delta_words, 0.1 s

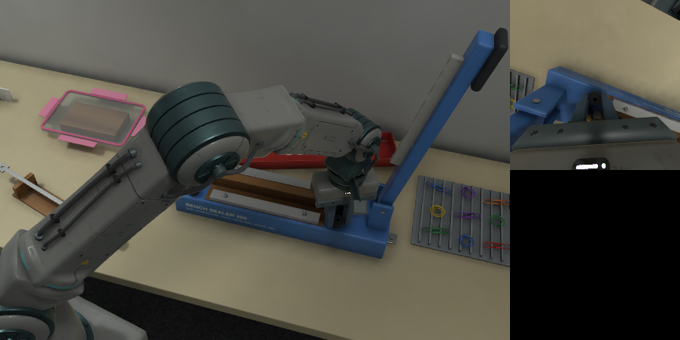R 175 875 653, 1 100 -1, -98 1 -19, 24. Base. Camera 951, 1 75 66, 100 -2 0

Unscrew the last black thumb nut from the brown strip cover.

R left 1 down 5 tipaway 0 close 24 B500500500
